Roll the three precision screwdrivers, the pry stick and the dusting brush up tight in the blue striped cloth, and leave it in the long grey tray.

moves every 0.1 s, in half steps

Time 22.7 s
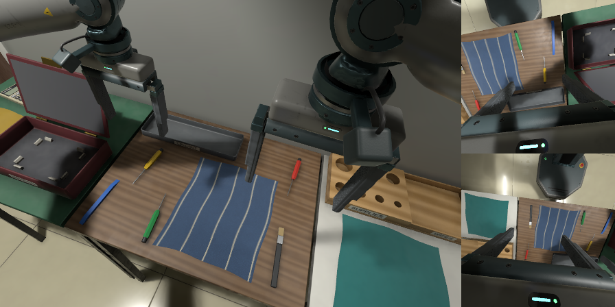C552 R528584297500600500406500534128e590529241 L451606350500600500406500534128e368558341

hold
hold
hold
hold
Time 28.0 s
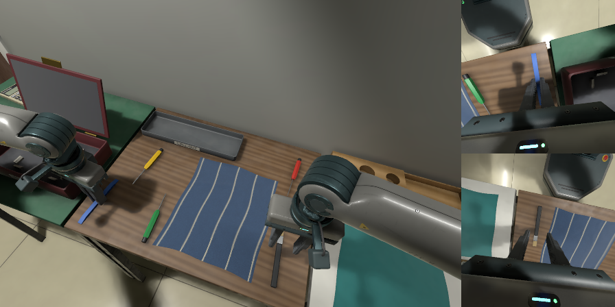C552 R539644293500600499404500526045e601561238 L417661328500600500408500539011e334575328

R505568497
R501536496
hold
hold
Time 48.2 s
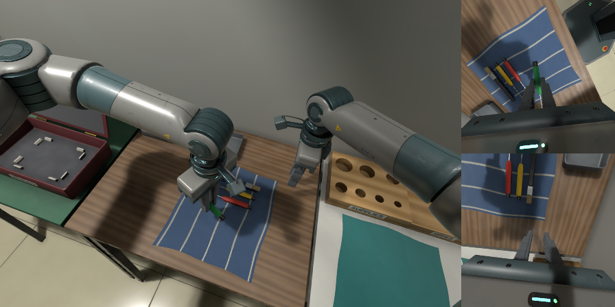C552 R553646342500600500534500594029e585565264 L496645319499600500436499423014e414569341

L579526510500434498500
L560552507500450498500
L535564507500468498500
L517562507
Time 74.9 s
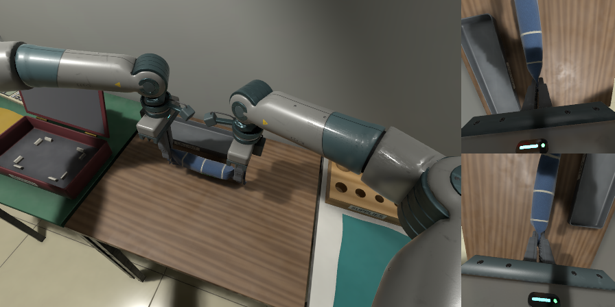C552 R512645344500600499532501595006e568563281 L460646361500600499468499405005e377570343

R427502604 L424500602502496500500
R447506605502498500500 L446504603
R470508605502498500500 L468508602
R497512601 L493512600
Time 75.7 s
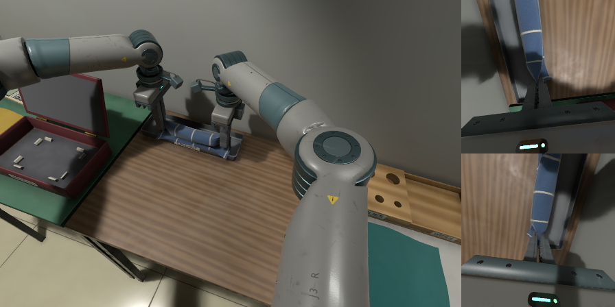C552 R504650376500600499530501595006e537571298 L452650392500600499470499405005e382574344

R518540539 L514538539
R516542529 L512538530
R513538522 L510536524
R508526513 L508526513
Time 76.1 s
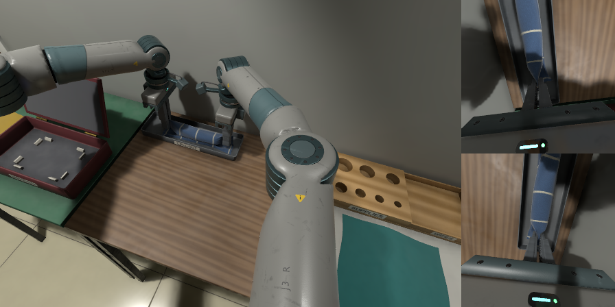C552 R506656382500600499530501595006e529577300 L454656399500600500470500405005e389578344

L503514507
R502504500
hold
hold
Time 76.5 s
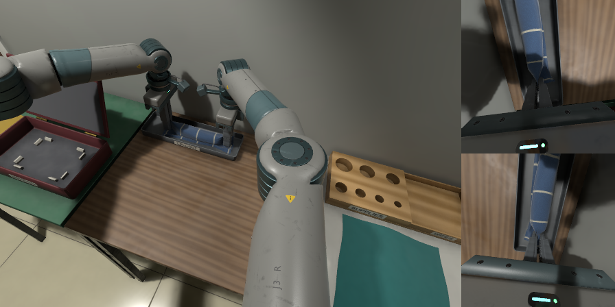C552 R507658384500600500530500595006e527578301 L455658400500600500470500405005e390579344

hold
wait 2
R503498494 L503496496
hold
hold
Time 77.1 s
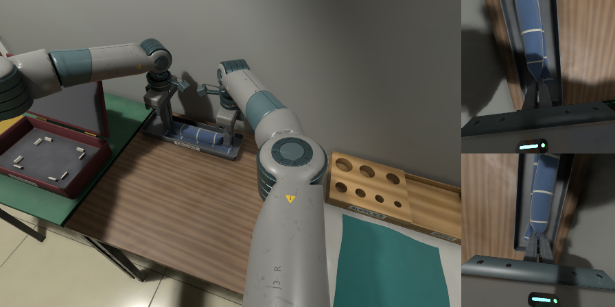C552 R507658384500600500530500595006e527579301 L455658400500600500470500405005e390579344

R503498494 L503498496
hold
hold
hold
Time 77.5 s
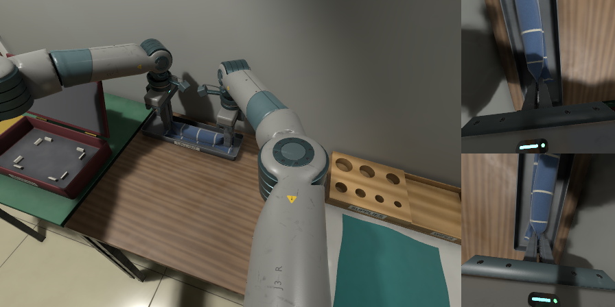C552 R507658383500600500530500595006e527579301 L455658400500600500470500405005e391579344

R501498494500500500516
hold
hold
hold
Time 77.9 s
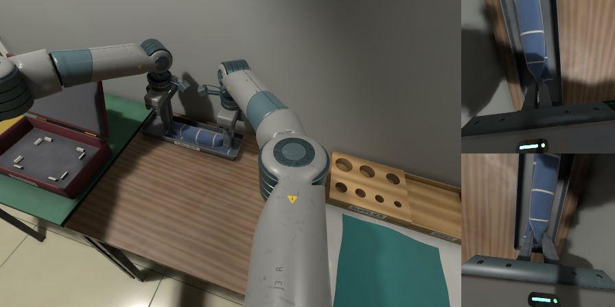C552 R507659383500600500530500595022e527579301 L455658400500600500470500405005e391579344

R499482496 L500498498500500500517
R499454496
R501422494 L501482496
R502402490 L501452496
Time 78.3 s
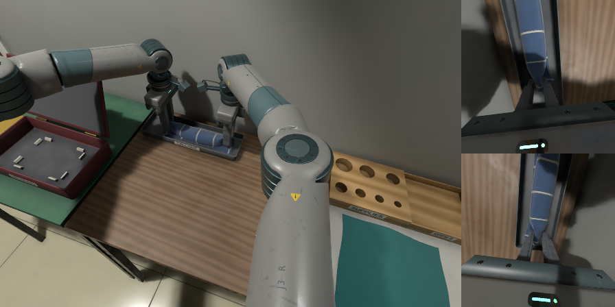C552 R507653383500600500530500595022e528575301 L455658400500600500470500405022e391579344

R504396474 L501422494
R507400453 L501402492
R512412425e591434463 L504398476
R516430399e609438452 L507400455
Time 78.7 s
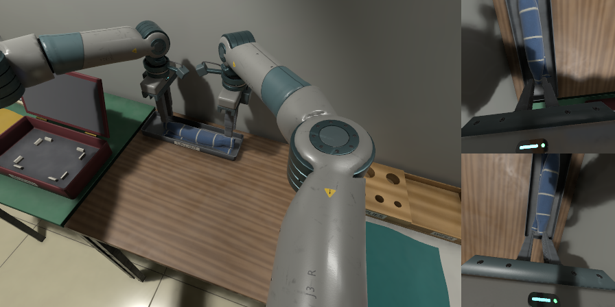C552 R508637378500600500530500595022e538564297 L455645399500600500470500405022e389572344

R518444381 L509412427
R518452373 L513428401
R517458379 L516442385
R514466395 L517452377e470468495
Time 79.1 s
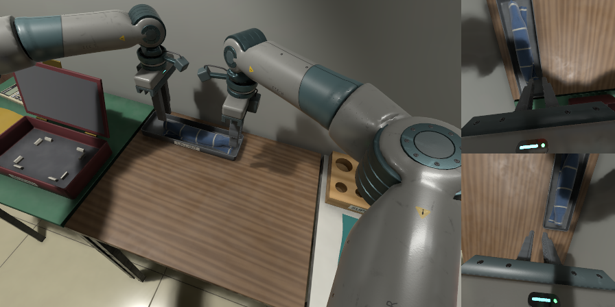C552 R511629359501600501530499595022e557555287 L457632385500600501470501405022e382564343

R510476423 L514460383e475468494
R505486452 L512466397e484476496
L508476422
L505486454
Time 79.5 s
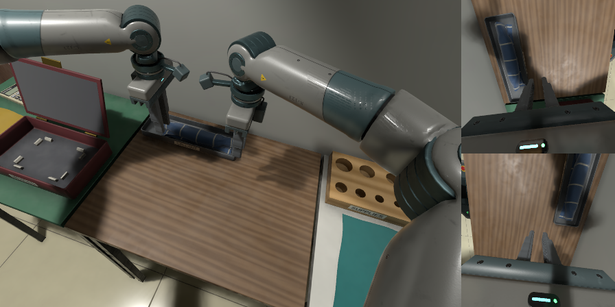C552 R512626350500600500530500595022e564553282 L460626368500600501470501405022e378560342

hold
hold
hold
hold
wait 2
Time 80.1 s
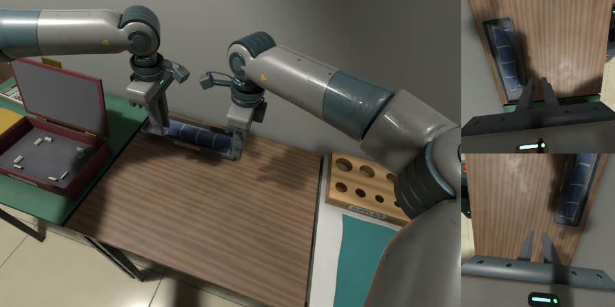C552 R512626349500600500530500595022e564553282 L460626366500600500470500405022e378559342

R498498500
hold
hold
hold
hold
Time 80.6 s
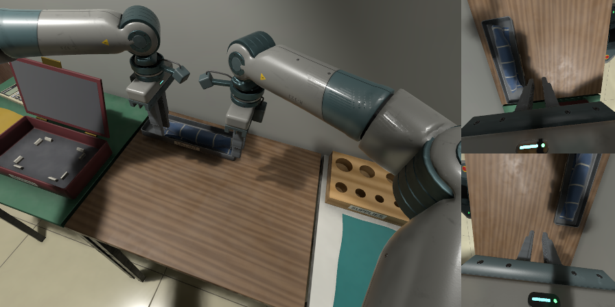C552 R512626350500600500530500595022e564553282 L460626366500600500470500405022e378559342

hold
hold
hold
hold
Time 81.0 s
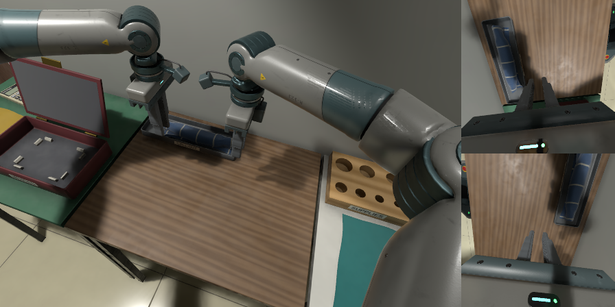C552 R512626350500600500530500595022e564553282 L460626366500600500470500405022e378559342

hold
hold
hold
hold
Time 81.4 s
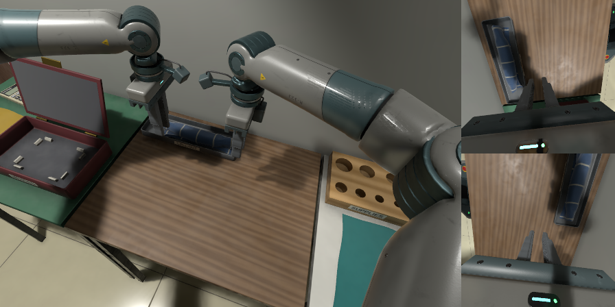C552 R512626350500600500530500595022e564553282 L460626366500600500470500405022e378559342

done
